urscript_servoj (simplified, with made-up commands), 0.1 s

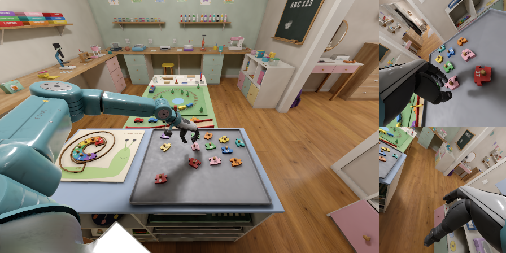R joints 87 122 -43 121 111 -78 8, 311 -481 352, 0 0 -100, 100 0 0, 96, tips 15 -12 123, 21 106 124, 4 106 125. L joints 103 60 -111 101 86 -34 1, 549 255 69, 0 0 -100, -76 66 0, 23, tips 15 -28 124, 24 -66 125, 6 -66 125. Torso joints 227. Base. Head 29 41. Camera 176 41 529, 66 37 -65, 49 -87 0
right: servoj([1.5267, 2.1269, -0.7530, 2.1193, 1.9415, -1.3615, 0.1376])
right: rq_move(0)
right: set_thumb([0.015, -0.012, 0.123])
right: set_index([0.021, 0.106, 0.124])
right: set_middle([0.004, 0.106, 0.125])
left: servoj([1.7949, 1.0451, -1.9332, 1.7670, 1.4952, -0.5909, 0.0259])
left: rq_move(194)
left: set_thumb([0.015, -0.028, 0.124])
left: set_index([0.024, -0.066, 0.125])
left: set_middle([0.006, -0.066, 0.125])
set_torso([0.227])
set_base([0.000, 0.000, 0.0000])
set_head([0.5141, 0.7099])

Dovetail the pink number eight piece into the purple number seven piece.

right: servoj([1.5277, 2.1275, -0.7536, 2.1200, 1.9425, -1.3612, 0.1376])
left: servoj([1.7690, 0.9681, -1.9246, 1.7148, 1.4582, -0.5779, 0.0877])
left: rq_move(193)
left: set_thumb([0.015, -0.027, 0.124])
left: set_index([0.024, -0.065, 0.125])
